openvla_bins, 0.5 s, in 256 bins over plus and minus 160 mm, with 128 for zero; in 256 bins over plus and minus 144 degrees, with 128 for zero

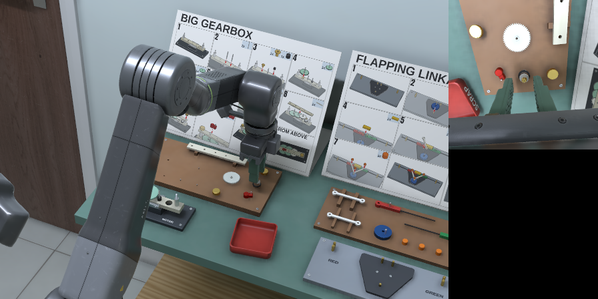R 74 51 1691, -2 76 65, 39 -59 70, 28. Base. Camera 1195, 2 -76 -65

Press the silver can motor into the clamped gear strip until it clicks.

129 139 139 128 128 128 66 128 128 128
